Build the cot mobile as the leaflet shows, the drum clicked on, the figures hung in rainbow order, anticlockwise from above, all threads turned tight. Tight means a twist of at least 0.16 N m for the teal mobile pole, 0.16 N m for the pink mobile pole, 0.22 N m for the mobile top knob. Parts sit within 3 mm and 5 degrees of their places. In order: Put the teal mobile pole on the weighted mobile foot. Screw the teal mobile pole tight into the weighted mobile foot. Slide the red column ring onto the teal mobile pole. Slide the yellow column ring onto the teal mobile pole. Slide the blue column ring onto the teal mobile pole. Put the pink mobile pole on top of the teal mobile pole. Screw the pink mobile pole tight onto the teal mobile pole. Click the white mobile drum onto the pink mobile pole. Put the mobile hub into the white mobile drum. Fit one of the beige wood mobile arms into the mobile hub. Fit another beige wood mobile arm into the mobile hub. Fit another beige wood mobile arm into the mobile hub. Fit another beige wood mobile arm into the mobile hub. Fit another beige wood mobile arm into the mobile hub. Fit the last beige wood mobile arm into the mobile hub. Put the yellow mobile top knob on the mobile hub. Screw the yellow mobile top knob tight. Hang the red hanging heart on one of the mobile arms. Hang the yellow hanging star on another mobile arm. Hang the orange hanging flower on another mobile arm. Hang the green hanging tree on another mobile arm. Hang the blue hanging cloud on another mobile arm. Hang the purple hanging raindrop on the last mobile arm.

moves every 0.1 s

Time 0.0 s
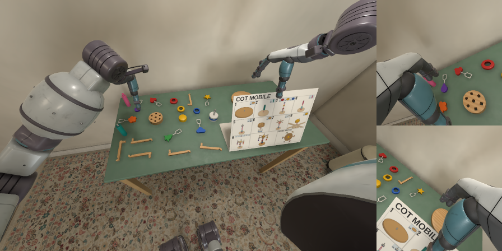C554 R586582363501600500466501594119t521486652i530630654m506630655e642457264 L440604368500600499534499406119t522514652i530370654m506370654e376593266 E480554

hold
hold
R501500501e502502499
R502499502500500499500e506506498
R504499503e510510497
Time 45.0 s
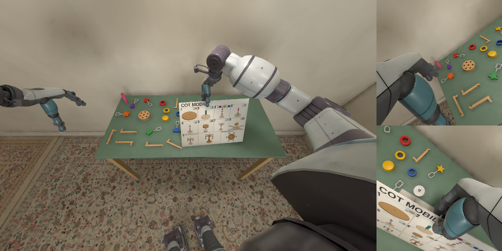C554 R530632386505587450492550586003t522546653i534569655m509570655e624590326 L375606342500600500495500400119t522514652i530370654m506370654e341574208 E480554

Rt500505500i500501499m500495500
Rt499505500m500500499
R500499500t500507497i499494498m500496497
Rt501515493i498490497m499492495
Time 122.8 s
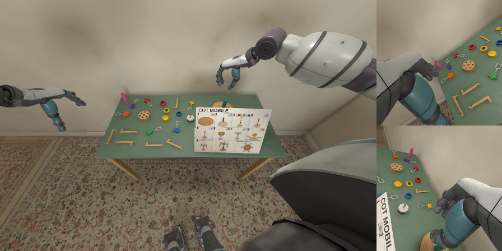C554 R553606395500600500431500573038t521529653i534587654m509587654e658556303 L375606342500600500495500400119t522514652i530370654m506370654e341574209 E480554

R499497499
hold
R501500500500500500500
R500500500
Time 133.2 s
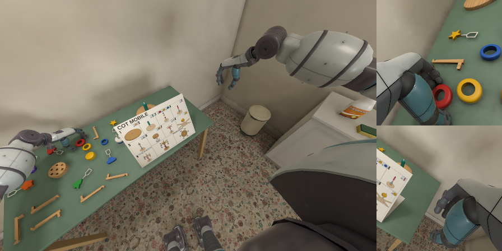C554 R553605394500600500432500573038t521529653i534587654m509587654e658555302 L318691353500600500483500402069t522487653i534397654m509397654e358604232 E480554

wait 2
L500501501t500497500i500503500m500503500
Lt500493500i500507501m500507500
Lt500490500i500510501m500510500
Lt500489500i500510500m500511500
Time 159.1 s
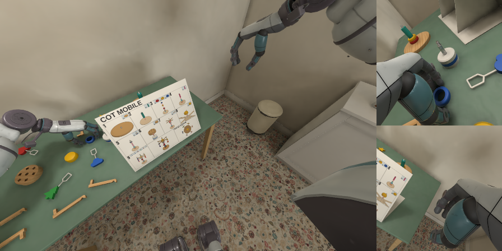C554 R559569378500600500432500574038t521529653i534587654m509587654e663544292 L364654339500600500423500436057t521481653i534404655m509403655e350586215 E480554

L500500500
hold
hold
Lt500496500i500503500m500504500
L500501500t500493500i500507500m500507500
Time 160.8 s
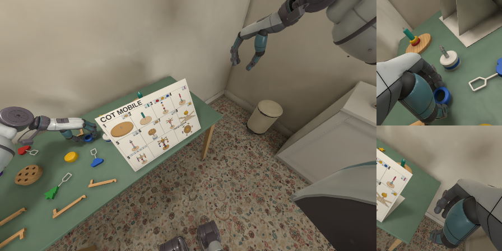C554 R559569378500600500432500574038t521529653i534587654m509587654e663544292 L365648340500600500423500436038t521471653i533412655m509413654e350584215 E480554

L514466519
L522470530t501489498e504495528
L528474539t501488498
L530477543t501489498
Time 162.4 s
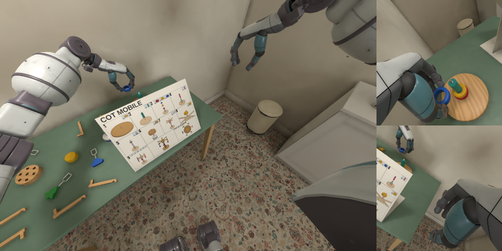C554 R559569378501600500432501574038t521529653i534587654m509587654e663544292 L412617404500600499423500436037t521471653i533413655m508414654e380575281 E480554

L525501531e528493527
L516501519
L506501508
L501500503t501489497i500506498m500504499
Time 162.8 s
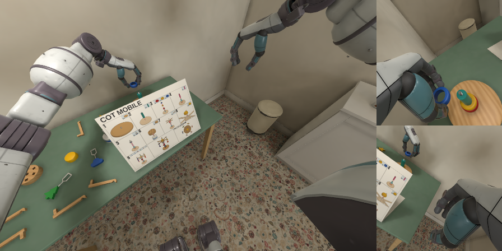C554 R559569378500600500432500574038t521529653i534587654m509587654e663544292 L419617414500600499423499436037t521471653i533413655m508414654e388573290 E480554

hold
L500500500501500500500t501489498
hold
hold
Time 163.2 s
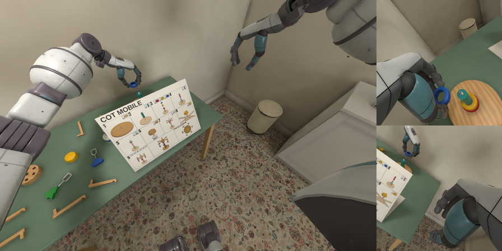C554 R559569378500600500432500574038t521529653i534587654m509587654e663544292 L419617414500600500423500436038t521471653i534413654m509414654e388573289 E480554

L506502493
L512504486
L516509480501500500500
L517513480t501488498i499507499
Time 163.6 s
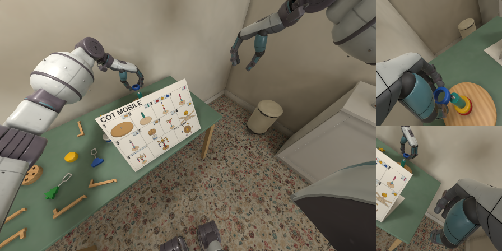C554 R559569378500600500432500574038t521529653i534587654m509587654e663544292 L424620408499600501423500436038t521471653i534413654m509414654e385577285 E480554

L512517486t501486497i499508499m500505499
L506518495500500500500t501484496i499509498m500506498
L500515500t501486497i499508498
L500511501t501490498i499507499m500504499
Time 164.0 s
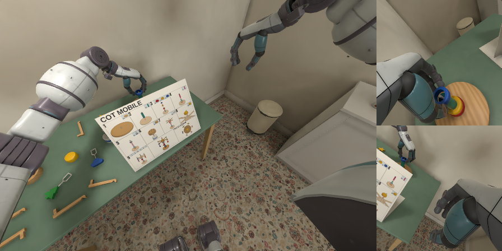C554 R559569378500600500432500574038t521529653i534587654m509587654e663544292 L426626406499600501423500436037t521471653i534413654m509414654e384581282 E480554

L500506500
L500503500t501489498
hold
hold
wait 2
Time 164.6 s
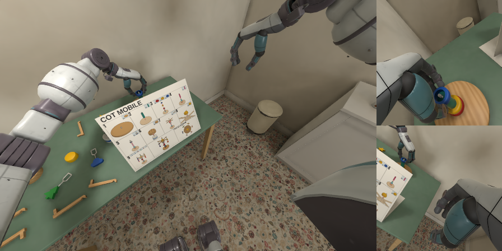C554 R559569378500600500432500574038t521529653i534587654m509587654e663544292 L426628406499600501423500436038t521471653i534413655m509414654e384582282 E480554

E502500
E517496
E546489
E582480
E614473
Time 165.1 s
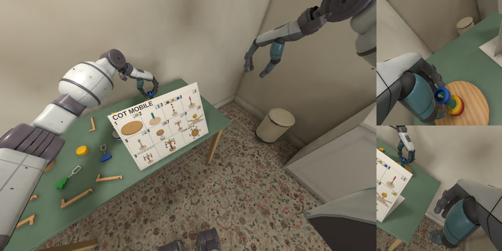C553 R578569369500600500443500582038t521529653i534587654m509587654e670544269 L451628414500600501415500447038t521471653i534413655m509414654e392583297 E488552

E633468
E636468
E622471
E593478
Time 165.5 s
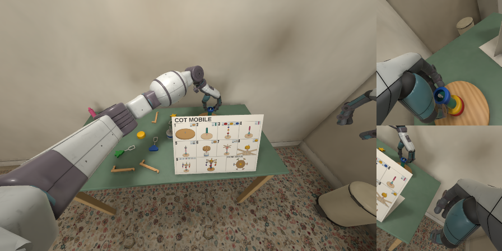C545 R637572309500600500493500600038t521529653i534587654m509587654e665546177 L551630414500600501400500498038t521471653i534413655m509414654e441585343 E519545

E556486
hold
hold
hold
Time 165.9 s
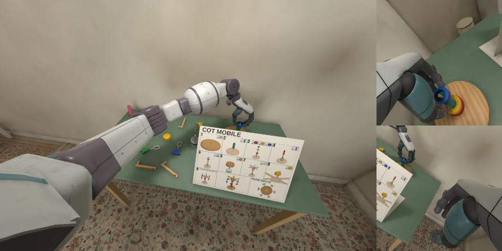C542 R650573282500600500512500599038t521529653i534587654m509587654e652547146 L585631400501600501401500517038t521471653i534413655m509414654e463586352 E530542

hold
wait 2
L500509500t501487497i498509498m500506498e499501500
L500519500t502479495i498513497m500509497e500505498
L500529500t502477495m500510497e501510495
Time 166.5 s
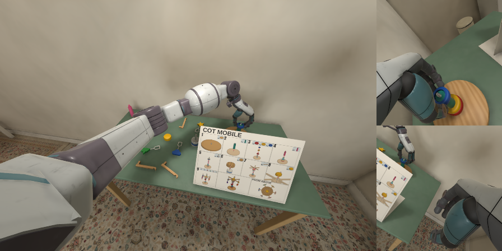C542 R650572281500600500512500599038t521529653i534587654m509587654e651547146 L585635400500600501401500517037t521471653i533413655m509414654e463587352 E530542

L500530500t502476494i499514497m500511497
L500524500
L500513500t502482496i499511498m500508498
L500505500t501494499i499503499m500503499
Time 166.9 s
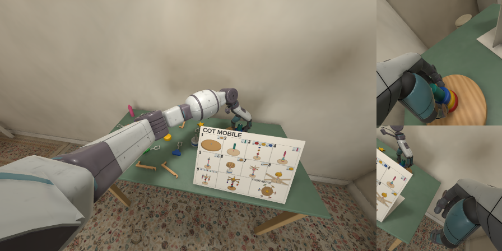C542 R650573281500600500512500599038t521529653i534587654m509587654e651547146 L585644400501600501401500517037t521471653i534413655m509414654e464590350 E530542

Lt500501500i499499500m500499500
L500501500
Li500499500m500499500
L500499500t500500499i500499500m500499500
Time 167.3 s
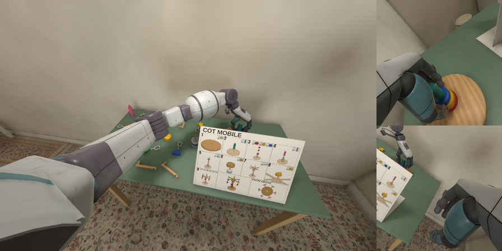C542 R650573281500600500512500599038t521529653i534587654m509587654e651547146 L585645400501600501401500517041t521473653i533411655m509412655e464591350 E530542

L500497500t500502500i500497500m500497500
L500492500t500506500i500493500m500492500
L500485500i500495500m500494500
L499471500
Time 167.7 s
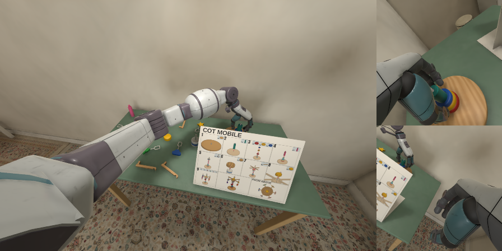C542 R650573281500600500512500599038t521529653i534587654m509587654e651547146 L585640400501600501401500517052t521478653i534405655m509406655e464590350 E530542

L497458501t500497501i500503500m500503500
L488453504500498500500t500498501i500501500m500501500e486480510
L477457506499496500500t501489499i500505499m500505499e476482510
L462466512499494500500t500498500i500502500m500502500e464487508
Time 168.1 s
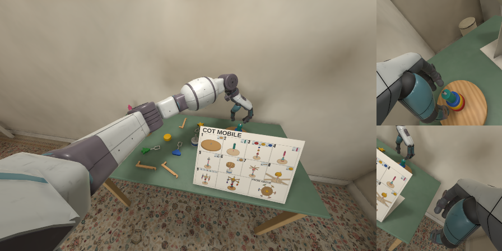C542 R650573281500600500512500599038t521529653i534587654m509587654e651547146 L579623402501600501401500514043t522472653i533409654m509409654e458583354 E530542

L452474515499493500500t500495499i500503500m500503500e456492505
L446479517500492500500t501487497i499507499m500507498e452493503
L445481517499492500500t500502500i500501500m500501500e452493501
L445483517499492500500e453493499
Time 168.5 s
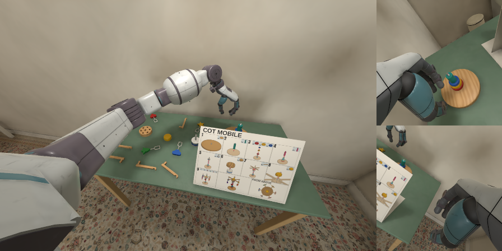C542 R650573281500600500512500599038t521529653i534587654m509587654e651547146 L558614409501600501400501502034t522468652i533412654m509413654e440580355 E530542

L444485517499492501500e454492497
L444487517500492501500e455492495
L443488517500492500500m500499500e456492493
L443491517499492500500e457493491
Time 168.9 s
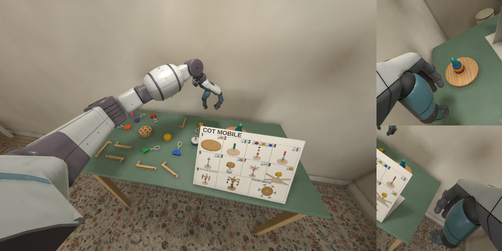C542 R650573281500600500512500599038t521529653i534587654m509587654e651547146 L535609415500600501400500491042t522473653i533410655m509411654e421577353 E530542

L443492517499492500500e458492490
L443494518499492501500e460492489
L443495518500492501500e461491488
L442497517500492500500e462491487
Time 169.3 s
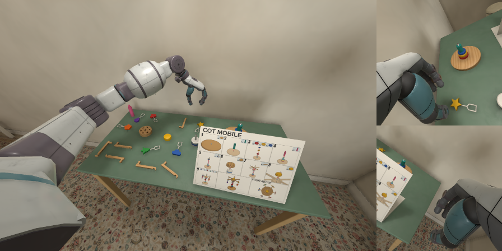C542 R650573281500600500512500599038t521529653i534587654m509587654e651547146 L512606422500600501402500480043t522474653i533410655m509410654e404574349 E530542

L442498517499492500500
L442500517499492500500
L443502517500492501500
L442503518500492501500
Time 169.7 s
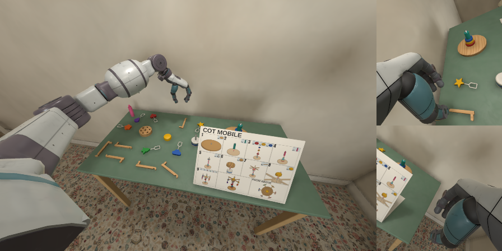C542 R650573281500600500512500599038t521529653i534587654m509587654e651547146 L488607429500600500405500469043t522474653i533410655m509410654e390571343 E530542

L442504518500491500500e471488486
L443505518500491500500
L442507517500492500500
L443508517500492500500
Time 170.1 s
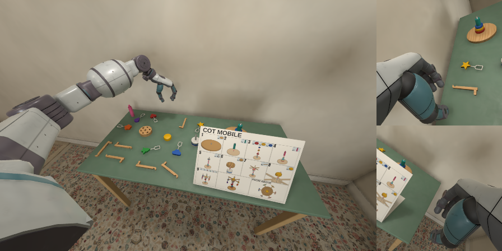C542 R650573281500600500512500599038t521529653i534587654m509587654e651547146 L465609437500600500409500458043t522474653i533410655m509410654e379567337 E530542

L443508517500492501500
L444509517500492501500
L443510517500492500500
L443511517500491500500e486493490
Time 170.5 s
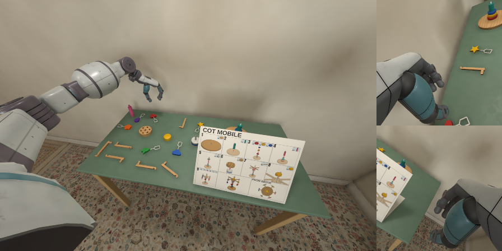C542 R650573281500600500512500599038t521529653i534587654m509587654e651547146 L441612443500600500415500448043t522474653i533410655m509410654e372565332 E530542

L443512517500491500500e488492492
L444513517500492501500
L444513517500492501500
L445514517500492501500
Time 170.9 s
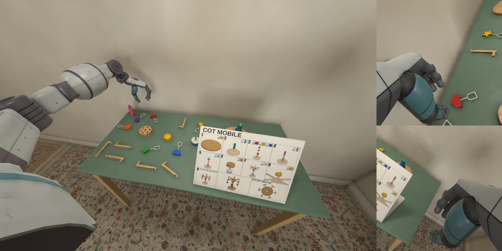C542 R650573281500600500512500599038t521529653i534587654m509587654e651547146 L421617449500600499421500439043t522474653i533410655m509410654e368563329 E530542

L444514517501491500500
L444515517501491500500
L444515518500491501500
L447515517500492501500e511503509
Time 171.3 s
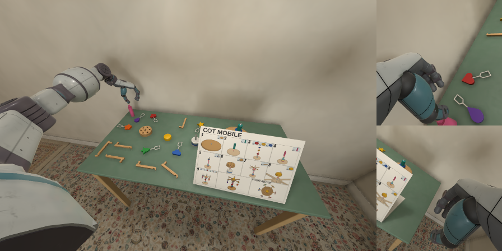C542 R650572281500600500512500599038t521529653i534587654m509587654e651547146 L396623457501600499430500429043t522474653i533410655m509410654e370564330 E530542

L451515516500492501500e513502510
L461511512501493501500e510502509
L475508508e509500508
L488503504501498501500e504500504
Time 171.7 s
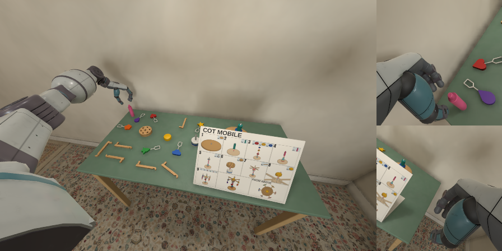C542 R650573281500600500512500599038t521529653i534587654m509587654e651547146 L381628462501600500435500424043t522474653i533410655m509410654e374565333 E530542

L496501502e501500501
hold
L501500500500500501500
hold
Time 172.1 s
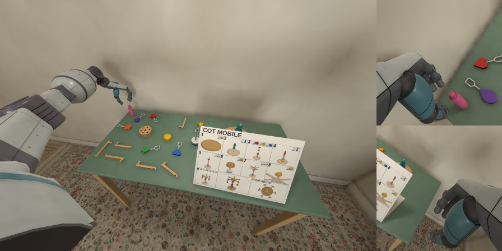C542 R650573281500600500512500599038t521529653i534587654m509587654e651547146 L381628462500600500436500423043t522474653i533410655m509410654e375565334 E530542

hold
L505506497
L511513494
L513523493
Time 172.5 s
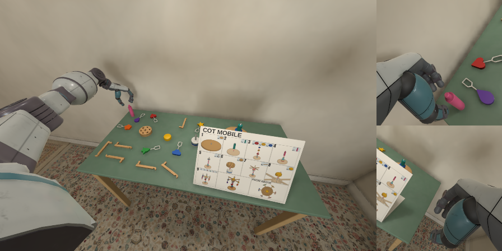C542 R650573281500600500512500599038t521529653i534587654m509587654e651547146 L384631460500600500436500423043t522474653i533410655m509410654e373566332 E530542

L510528495
L506529497
L502524499
L500516500
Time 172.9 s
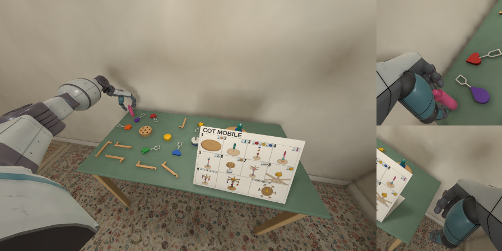C542 R650573281500600500512500599038t521529653i534587654m509587654e651547146 L386642459500600500436500423043t522474653i533410655m509410654e373570331 E530542

L500510500
hold
L500501500
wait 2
Lt500497500i500503500m500503500
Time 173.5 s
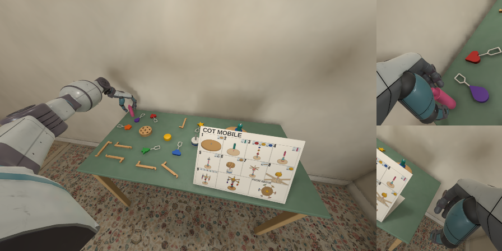C542 R650573281500600500512500599038t521529653i534587654m509587654e651547146 L386643459500600500436500423043t522474653i533410655m509410654e374572331 E530542

L500501499t500493500i500507500m500507500
Lt500490500i500510500m500510500
Lt500489500i500511500m500511500
Lt500490500i500505500m500505500
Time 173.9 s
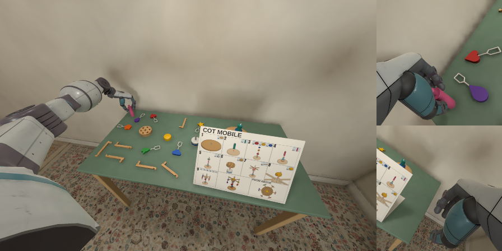C542 R650573281500600500512500599038t521529653i534587654m509587654e651547146 L386644459500600500436500423022t522463653i534421655m509421655e374572331 E530542

Lt500501500i500505500m500505500
Lt500498499i500502499m500502499
Lt501492497i499505498m499505498
Lt501483495i499506498m499506497
